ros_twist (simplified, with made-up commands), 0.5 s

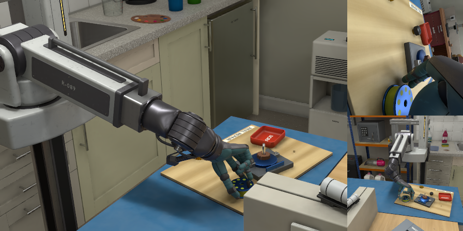R 606 162 29, 49 12 -86, -28 96 -2, 70, tips 15 5 122, 23 90 123, 6 90 123, -9 31 79, -18 32 70. Camera 1248 -819 751, -59 69 -41, 77 63 -6

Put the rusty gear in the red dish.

twist: {linear: {x: -0.004, y: 0.022, z: 0.113}, angular: {x: -0.02, y: 0.06, z: 0.02}}
gripper: {position: 0.070}
thumb: {thumb_x: 0.000, thumb_y: 0.003, thumb_z: 0.001}
index: {index_x: 0.000, index_y: 0.000, index_z: 0.000}
middle: {middle_x: 0.000, middle_y: 0.000, middle_z: 0.000}
ring: {ring_x: 0.000, ring_y: 0.000, ring_z: 0.000}
little: {little_x: 0.000, little_y: 0.000, little_z: 0.000}
